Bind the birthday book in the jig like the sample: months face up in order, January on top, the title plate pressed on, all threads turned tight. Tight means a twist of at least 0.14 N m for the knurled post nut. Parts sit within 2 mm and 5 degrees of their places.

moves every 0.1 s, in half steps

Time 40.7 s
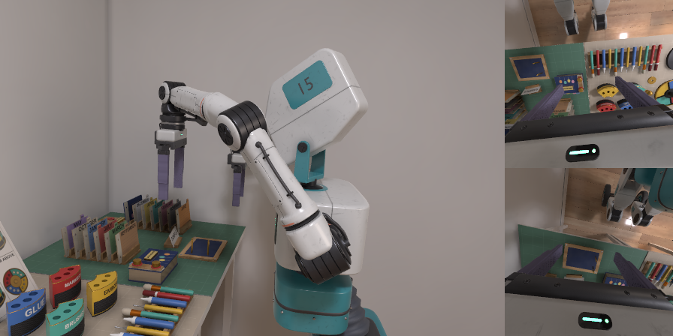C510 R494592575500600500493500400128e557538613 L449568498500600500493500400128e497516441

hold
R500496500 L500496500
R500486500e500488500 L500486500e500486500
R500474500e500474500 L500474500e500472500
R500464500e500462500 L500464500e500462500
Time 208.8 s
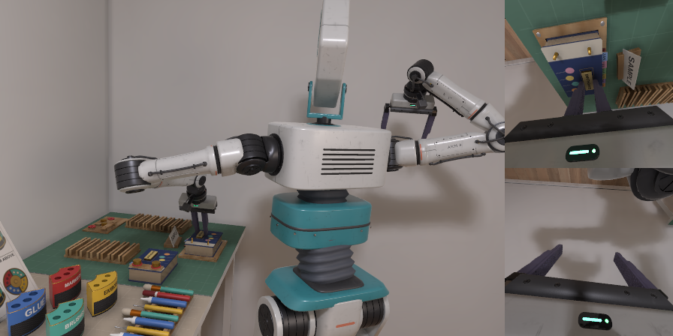C510 R638527582512582555403500523128e682517516 L461629588506589545401500514021e425556490

L500514500
L502518499
L502522499497500500500
L500522500
hold
hold
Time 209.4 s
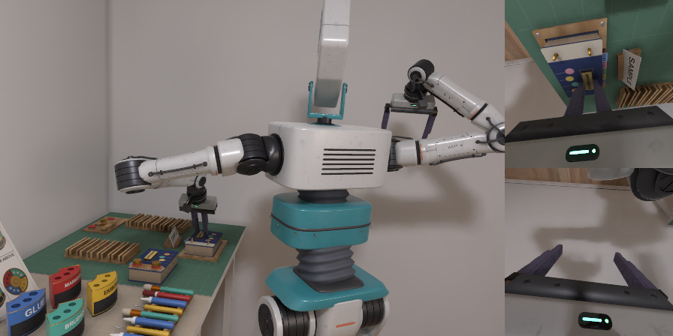C510 R638528582512582555403499523128e682517516 L461629588506589546401500514021e426556490

L502508499
L502496499
L500494500
hold
hold
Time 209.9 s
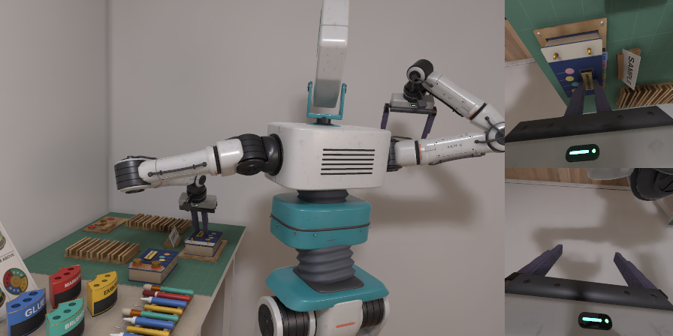C510 R637527582513582555403500523128e682517516 L461629587506589544401500514021e425556490

hold
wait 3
L500502500
L500504500500498500511
L500504500
L500502500
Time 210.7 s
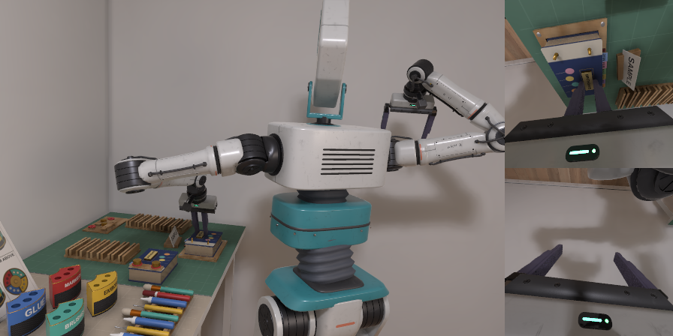C510 R637527582513582555403500523128e682517516 L461629587506589545401500513022e426556490

hold
hold
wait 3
L500480500
L500460500
L500456500
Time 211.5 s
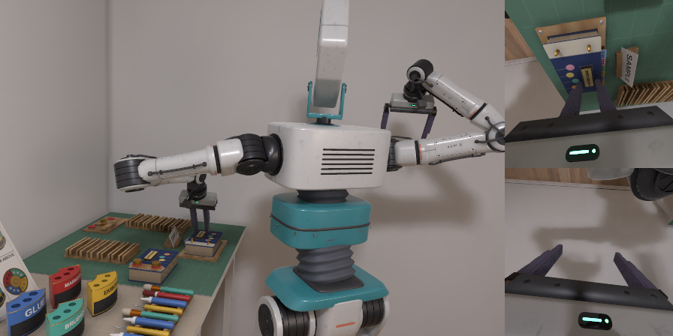C510 R637527582513582555403500523128e682517516 L461626588506589545401500513032e425555490

L500464500
L500480500
hold
hold
hold
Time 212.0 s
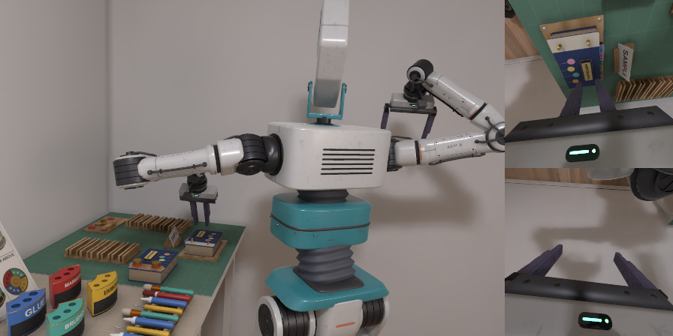C510 R637527582513582555403500523128e682517516 L461620587506589545401500513032e425553490

B504500498
B516500491
B531500482
B543499475
B551498470
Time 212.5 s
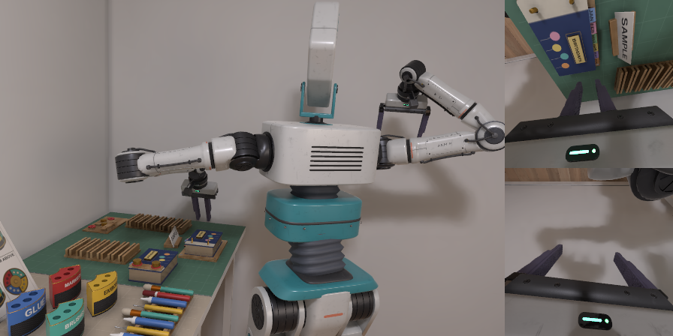C510 R636527591516582554404500528128e678517521 L460620607508589544402500519032e420553507

L501500502 B554498469
B551499471
B543499475
B530499482
L500498497 B514500491
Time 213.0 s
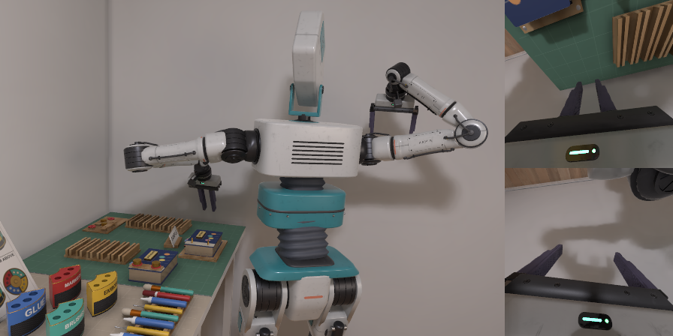C510 R636528606521583552407500537128e670517533 L462620639513590543404500528032e412554546

hold
hold
hold
hold
hold
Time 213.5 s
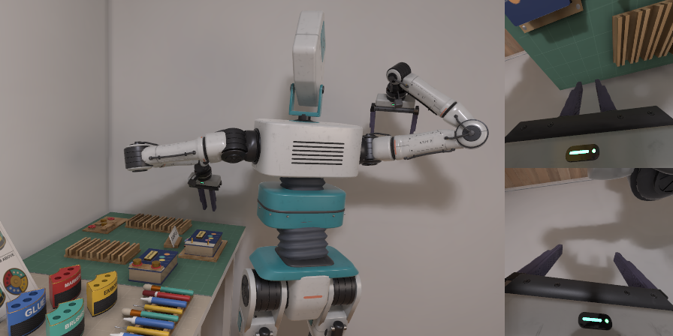C510 R636527605521583553407500537128e670517533 L462620638512589543404500528032e412553546

hold
L468500494503498500500
L431500490503498500503
L408500485506498501500
L399500484506498501500
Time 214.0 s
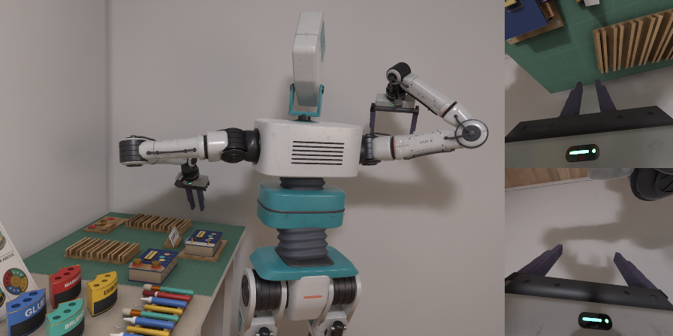C510 R636527605521582553407500537128e670517533 L447620636511588546404499526032e411548538

L395498485506498501500
L393498486507496502500
L392498484508496501500
L394500483507496502500
L394500483507496502500
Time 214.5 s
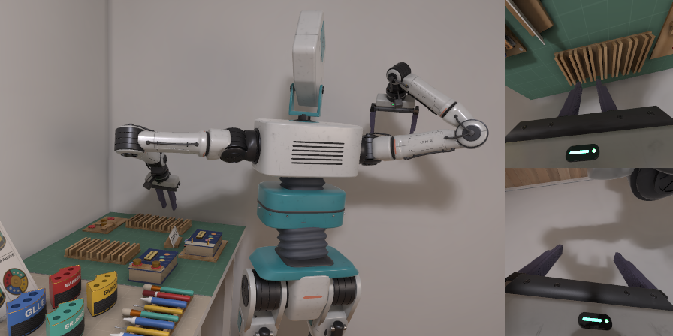C510 R636527605521582553407500537128e670517533 L417620631509585552403496523035e412538526

L394500483507496502500
L392498484507496502500
L393498486507496502500
L395500485507496502500
L395500485508496504500
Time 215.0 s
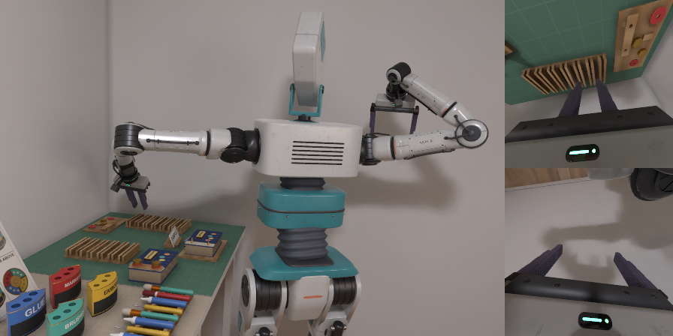C510 R636527605521583553407500537128e670517533 L390619627506582558402494519035e412536524

L395498485508496504500
L395500485507496502500
L401514485507496502500
L412530487508496504500
L444548493505496504500
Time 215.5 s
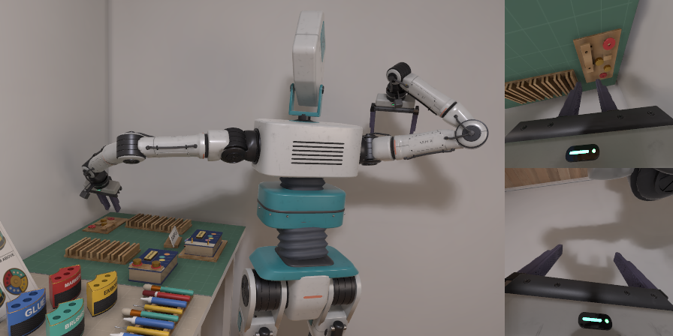C510 R636527605521583553407500537128e670517533 L361624623502577564402490515035e411544531

L478552497504498502500
L494534499501498502500
hold
hold
hold
hold
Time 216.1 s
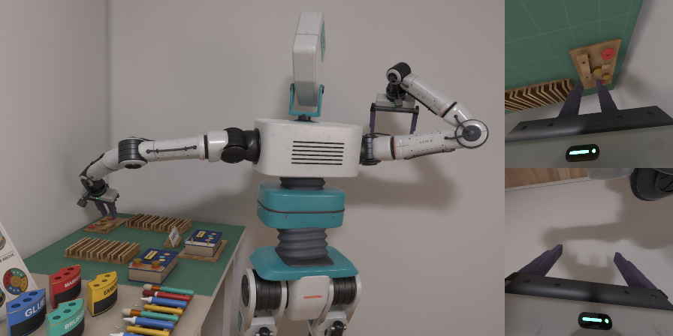C510 R636527605521582553407500537128e670517533 L360630623501576565401490514035e411548535

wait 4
L502502499
hold
hold
hold
L499518496
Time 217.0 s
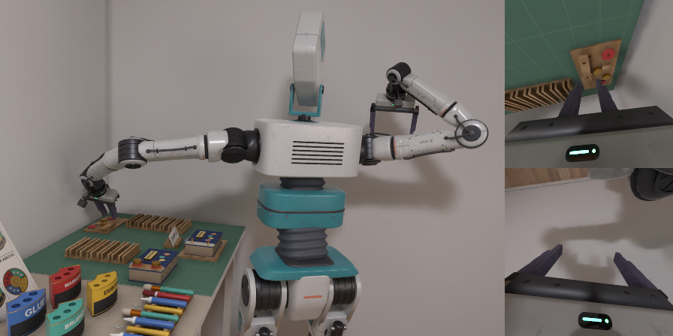C510 R636527605521583553407500537128e670517533 L360630623501576565401490514035e411548534

L500536493
L501538494
L502530499
L499518498
hold
